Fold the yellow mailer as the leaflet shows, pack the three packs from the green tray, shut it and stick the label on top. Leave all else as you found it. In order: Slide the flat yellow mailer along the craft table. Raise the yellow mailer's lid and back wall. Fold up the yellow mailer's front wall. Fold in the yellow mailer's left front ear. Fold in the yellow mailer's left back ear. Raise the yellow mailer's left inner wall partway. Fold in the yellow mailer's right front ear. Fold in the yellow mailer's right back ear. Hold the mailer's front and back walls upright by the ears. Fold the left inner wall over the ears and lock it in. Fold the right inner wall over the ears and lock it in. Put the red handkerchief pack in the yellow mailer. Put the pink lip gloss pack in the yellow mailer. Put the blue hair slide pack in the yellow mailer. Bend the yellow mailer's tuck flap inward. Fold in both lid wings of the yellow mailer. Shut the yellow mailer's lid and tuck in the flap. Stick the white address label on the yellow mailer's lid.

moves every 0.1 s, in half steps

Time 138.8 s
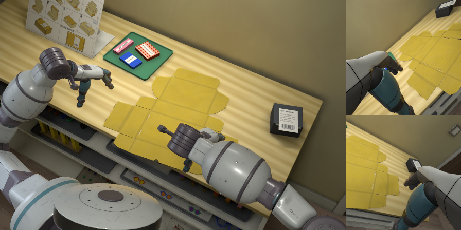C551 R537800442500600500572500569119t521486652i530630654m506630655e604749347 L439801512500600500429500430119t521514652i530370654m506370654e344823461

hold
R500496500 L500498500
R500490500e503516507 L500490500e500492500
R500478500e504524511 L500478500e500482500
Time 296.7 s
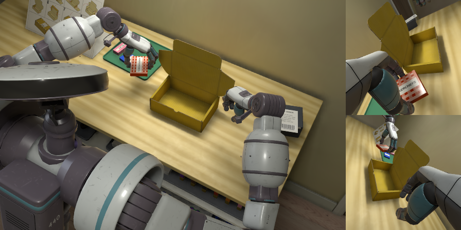C551 R568802492493599516464483592029t522533653i530583655m506583654e571802361 L482816565500600500400500504069t521491654i530401655m506401654e359775510

L596502430498528500500
L596502432498526500500
L594504432498526500500e573510512
L594504432500526500500
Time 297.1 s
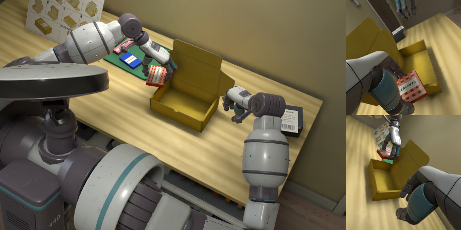C551 R568802492493599516464483592029t522533653i530583655m506583654e571802361 L501817551500600500403500522069t521491654i530401655m506401654e374778512

L596504434500526500500t501489500
L596502434500526498500
L596502434498526498500
L594502432500526500500
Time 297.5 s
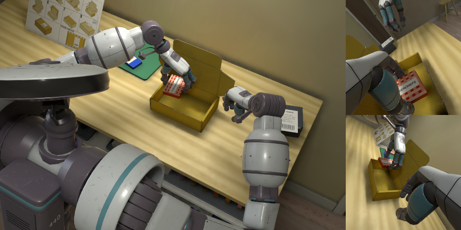C551 R568802492493599515464483592029t522533653i530583655m506583654e571802361 L520817537500600499408500540069t522491654i530401655m506401654e392780513

L585516439500524500500
L569536450500520500500
L546564469498512500500e543518485
L521580485
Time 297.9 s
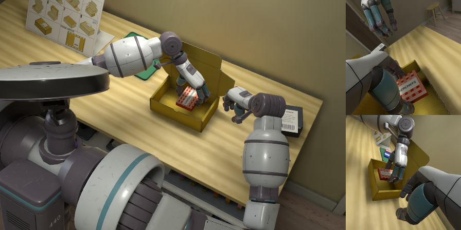C551 R568803492493599516464483592029t522533653i530583655m506583654e571802361 L532824528499600499414500551069t522491654i530401655m506401654e406782511

L502582498500500498500
L498574502
L498560502
L502544498
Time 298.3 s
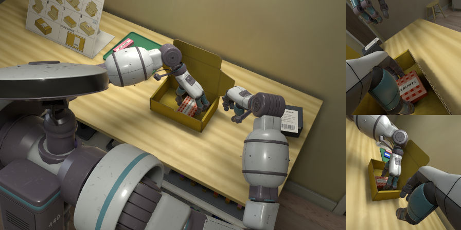C551 R568802492493599516464483592029t522533653i530583655m506583654e571802361 L533839528500600499414501551069t522491654i530401655m506401654e407788507

L500530498
L500514498
hold
hold
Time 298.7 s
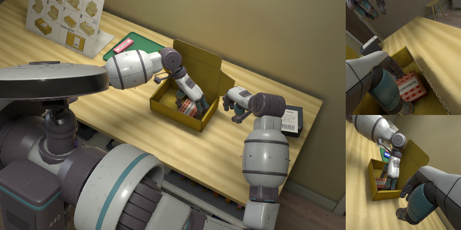C551 R568802492493599516464483592029t522533653i530583655m506583654e571802361 L533843527500600499414500551069t522491654i530401655m506401654e407789506

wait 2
Lt501492500i500505500m500503500
Lt500497500i500502500m500501500
Lt500501500i500499500m500499500
hold
Li500499500m500499500
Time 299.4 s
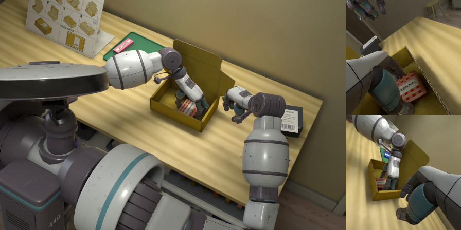C551 R568802492493599516464483592029t522533653i530583655m506583654e571802361 L533843527500600499414500551072t522492654i530400655m506400655e407789506

Lt500501500i500499500m500499500
Lt500503500i500497500m500497500
Lt500505500i500493500m500493500
Li500492500m500492500
Lt500501500
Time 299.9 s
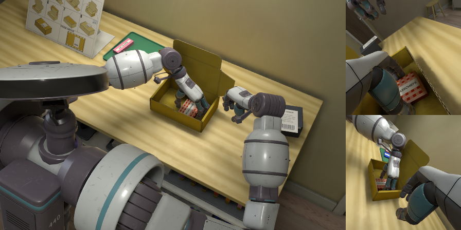C551 R568802492493599516464483592029t522533653i530583655m506583654e571802361 L533843527500600499414501551083t522497654i530393655m506393655e407789506

Lt500499500i500498500
Lt500497500
hold
Lt500497500
L500494500
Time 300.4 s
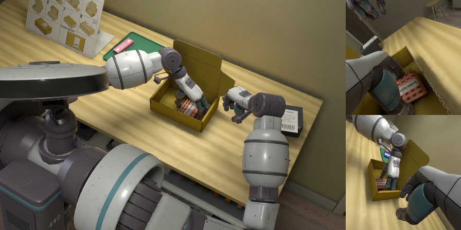C551 R568802492493599516464483592029t522533653i530583655m506583654e571802361 L533843527500600499414500551083t522494654i530391655m506391655e407789506

L500466500
L500436502
L500418502
L500426500
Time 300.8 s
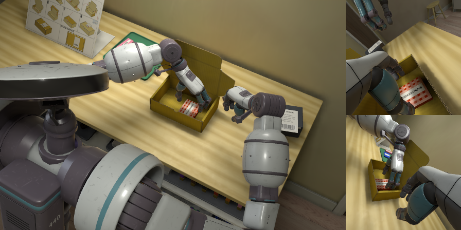C551 R568802492493599516464483592029t522533653i530583655m506583654e571802361 L533831528501600500414501551082t522493654i530391655m506391655e406786508

L500454500
L500482500e499486508
Le499494504
hold
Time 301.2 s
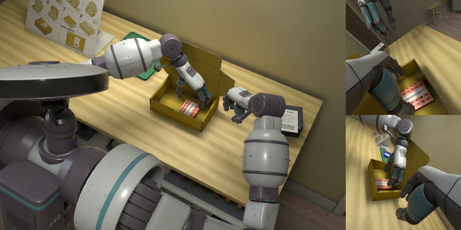C551 R568802492493599516464483592029t522533653i530583655m506583654e571802361 L533827528500600500414500551082t522493654i530391655m506391655e406783510

L500496500i500501500m500502500
L498464500t499496500i500505500m500505500
L493434505500496500500t499493500i500508500m500508500
L473436516500484500500t500490500i500510500m500510500
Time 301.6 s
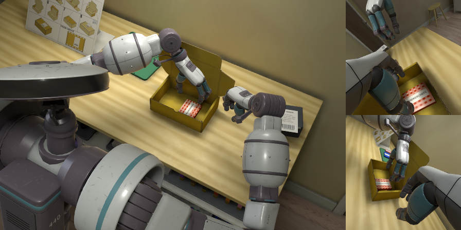C551 R568802492493599516464483592029t522533653i530583655m506583654e571802361 L532818528500600500413501549070t521488654i530397655m506397655e406781512

L449462526500470502500t500490500i500510500m500510500
L433486536500462502500t500491500i500505500m500505500
L431492539500460500500t500498500i500504500m500504500
L431498537500460500500t500498500m500502500
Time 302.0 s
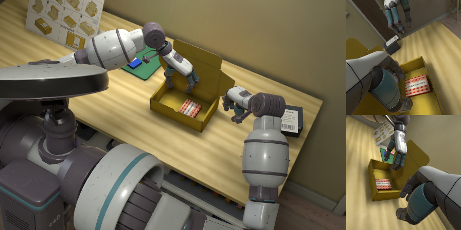C551 R568802492493599516464483592029t522533653i530583655m506583654e571802361 L521815535500600500404500528054t521480654i530404655m506405655e391780513

L431500536500460500500t500496499i500505499m500503499
L433498538500460500500t500500499i500501500m499500500
L433500538500460500500t500499500i500499500e424494492
L431500537500460500500t500501500m500499500
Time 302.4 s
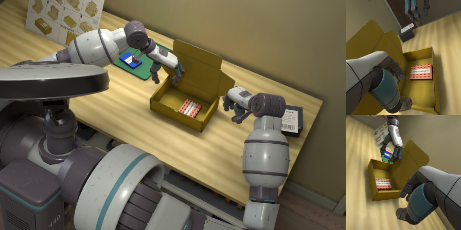C551 R568802492493599516464483592029t522533653i530583655m506583654e571802361 L505814543500600500400500496051t521478653i530407655m505406654e375780511

L431500537500460500500
L431498537500460500500
L433498538502460500500
L433500538502460502500
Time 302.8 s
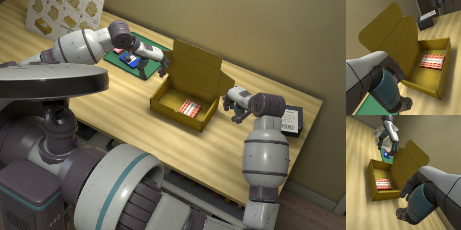C551 R568802492493599516464483592029t522533653i530583655m506583654e571802361 L491814551501600500405501468052t521478653i530406655m506406654e362779508

L433500536500458502500
L433498538500458500500
L433500536500460500500
L431500537502460500500
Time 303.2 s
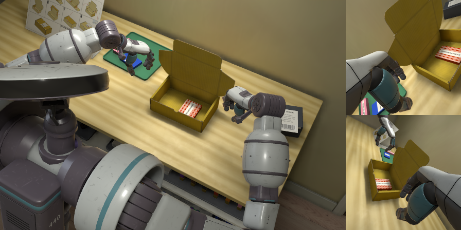C551 R568802492493599516464483592029t522533653i530583655m506583654e571802361 L478814559501600499419500442052t521478653i530406655m506406654e351778505

L433500538500460502500
L437498538500460502500
L445498540500460502500
L455498541502460502500
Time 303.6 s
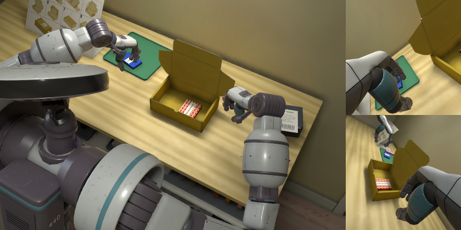C551 R568802492493599516464483592029t522533653i530583655m506583654e571802361 L467813567501600499436500423052t521478653i530406655m506406654e345777502

L467498543502460500500
L480498545500460500500
L490498547500460502500
L498496548500460502500
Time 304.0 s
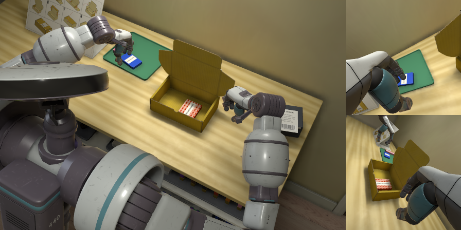C551 R568802492493599516464483592029t522533653i530583655m506583654e571802361 L461813576501600499461500408052t521478653i530406655m506406654e348779502

L504496551502460502500
L506496552502460502500e555506521
L506496550500460502500e557502521
L504496549500458502500
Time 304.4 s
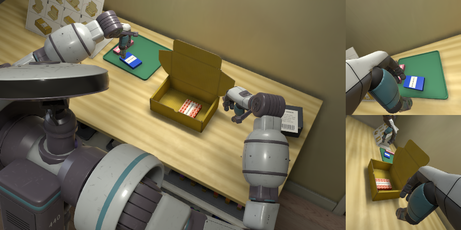C551 R568802492493599516464483592029t522533653i530583655m506583654e571802361 L462812588501600499492499400052t521478653i530406655m506406654e358781506

L504496549502458502500
L506498550502460502500
L506496550500460502500
L506494552500460502500
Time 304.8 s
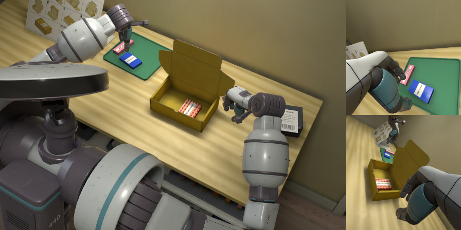C551 R568802492493599516464483592029t522533653i530583655m506583654e571802361 L463811598501600499521499402052t521478653i530406655m506406654e371781510

L506496552502460502500
L506496550502460502500
L506496550500460500500
L506496550500460500500
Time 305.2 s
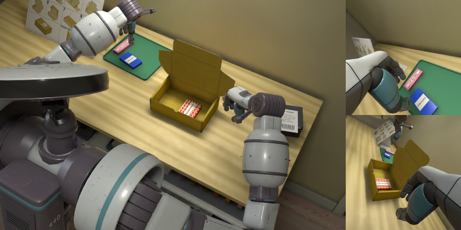C551 R568802492493599516464483592029t522533653i530583655m506583654e571802361 L463810609501600499548499412052t521478653i530406655m506406654e386779513

L506496550500460502500
L506496550502460502500e577462523
L506496550502462502500
L505496543500466502500
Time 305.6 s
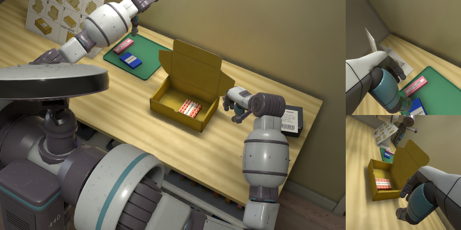C551 R568802492493599516464483592029t522533653i530583655m506583654e571802361 L464809618501600500569499427052t521478653i530406655m506406654e401772517

L506496535500472502500
L505498521502482502500
hold
L500500500
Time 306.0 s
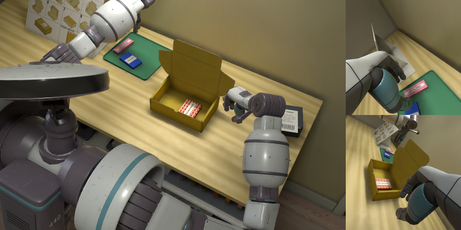C551 R568803492493599516464483592029t522533653i530583655m506583654e571802361 L465809623500600500578500438052t521478653i530406655m506406654e411767518

hold
hold
hold
L493528507
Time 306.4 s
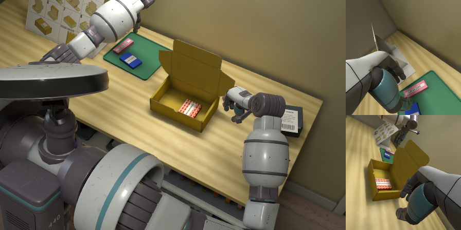C551 R568802492493599516464483592029t522533653i530583655m506583654e571802361 L465809623500600500578501437052t521478653i530406655m506406654e411767518

L482556513
L471582518
L469586519
L471588518
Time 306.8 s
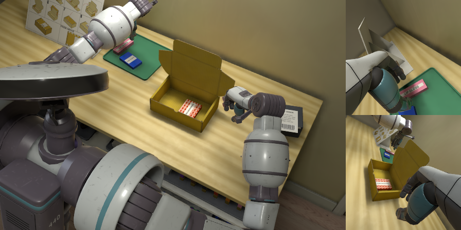C551 R568802492493599516464483592029t522533653i530583655m506583654e571802361 L459825627500600500578500437052t521478653i530406655m506406654e411770517

L477586515
L488576510
L495562503
L500548500
